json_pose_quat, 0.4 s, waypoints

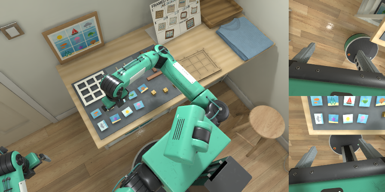R 417 79 284, 0 0 -100, 0 -100 0, 110. L 423 522 266, 0 0 -100, 0 -100 0, 110. Base. Camera 75 246 1188, 29 -30 -91, -67 -74 3
{"right": {"position": [0.417, 0.079, 0.284], "rotation": [0.001, 1.000, 0.000, -0.001], "gripper": 0.110}, "left": {"position": [0.423, 0.522, 0.266], "rotation": [0.001, 1.000, 0.000, -0.001], "gripper": 0.110}, "base": [0.000, 0.000, 0.000]}

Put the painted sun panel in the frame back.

{"right": {"position": [0.420, 0.071, 0.253], "rotation": [0.002, 1.000, -0.004, -0.002], "gripper": 0.090}, "left": {"position": [0.423, 0.523, 0.266]}}
